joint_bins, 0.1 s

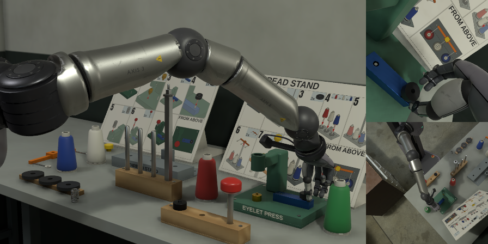R joints 111 32 -24 54 54 -27 -59, 574 -513 53, 0 1 -100, 95 -30 -1, 27, tips 13 19 105, 20 59 105, 5 58 105, -9 34 55. Torso joints 744. Base. Camera -643 -742 461, 89 40 -20, 41 -91 1

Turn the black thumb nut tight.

129 124 129 131 128 131 130 89 128 128 128 128 129 128 128 128 128 128 128 128 128 128 128 128
